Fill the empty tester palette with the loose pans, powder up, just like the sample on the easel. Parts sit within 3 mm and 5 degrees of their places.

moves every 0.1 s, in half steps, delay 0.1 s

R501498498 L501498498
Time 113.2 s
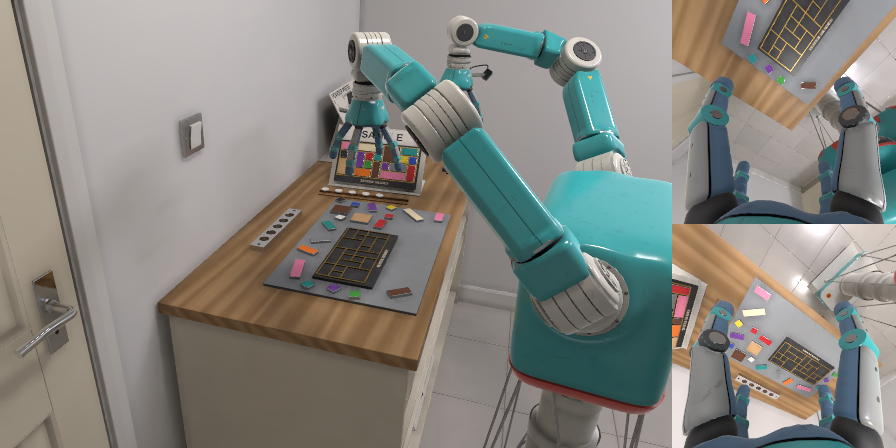C526 R579591602501600499454500411126t500427623i572500623m500572623r428500623e649554596 L517591516500600500546500589126t500573623i573500623m500427623r427500623e541553449

R501494498 L501494498
R501484498e500500510 L503484500e490496497
R504470498e498492516 L503470500e484488498
R503460500e498482516 L501458498e484478498
R503450500e496474512 L503450500e489472501
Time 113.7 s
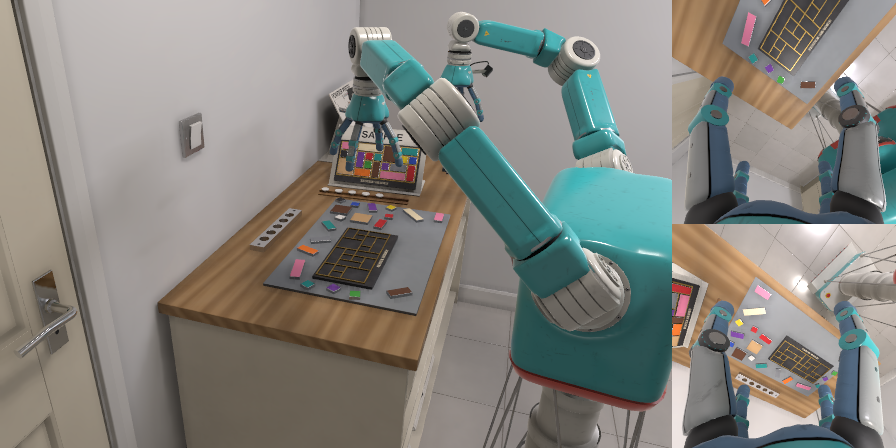C526 R579588602501600500454500411126t500427623i572500623m500572623r428500623e649553597 L517588516500600500546500589126t500573623i573500623m500427623r427500623e540552449

R503442500e493470509 L503440500e495468503
R501444498e494468508 L503444500e496466505
R501450498e495466506 L501450498e496466502
R501454498e498466506 L501454498e497464500
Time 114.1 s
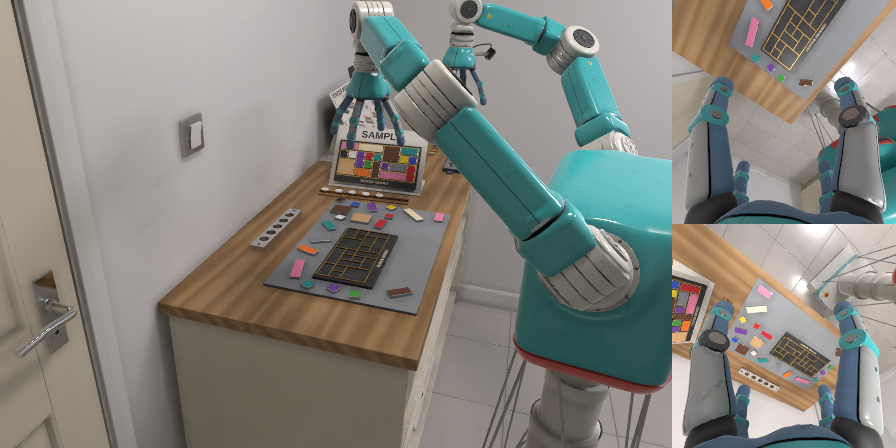C526 R579577602500600500454500411126t500427623i572500623m500572623r428500623e647546600 L517577516500600500546500589126t500573623i573500623m500427623r427500623e538545450

R501454498e498466506 L501454498e497464500
R501456498e498466506 L503454500e497464500
R501452498e496466505 L502452501e496464502
R503454500e498466506 L501456498e494464501
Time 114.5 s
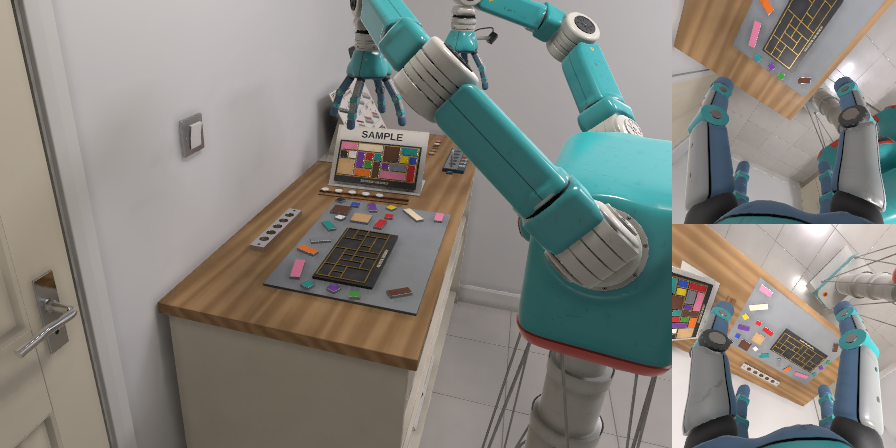C526 R579568602500600500454500411126t500427623i572500623m500572623r428500623e647539601 L517567516500600500546500589126t500573623i573500623m500427623r427500623e538538450

R503456500e498468506 L501456498e496464499
R501454498e495468506 L501454498e497464500
R501454498e495470506 L502454501e496466502
R501458498e494472508 L503456500e494466501
